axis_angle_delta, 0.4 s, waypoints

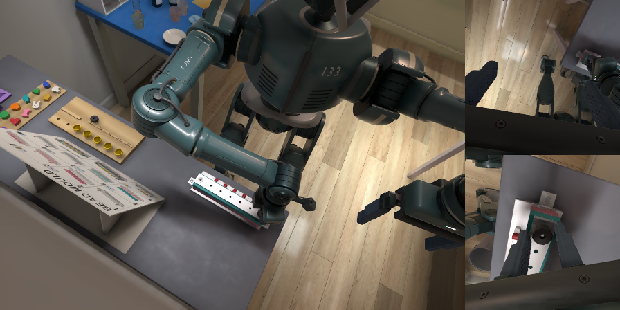R 366 51 70, 0 0 -100, 94 35 0, 32. L 416 242 359, 0 1 -100, 0 -100 -1, 110. Base. Camera 635 -37 773, -50 -6 -86, -34 93 13

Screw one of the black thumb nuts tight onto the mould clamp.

right position: 0.0 0.0 0.0; rotation: -0.12 0.30 0.95 0.1; gripper: 1.7
left position: 0.0 0.0 0.0
base: 0.0 0.0 0.0
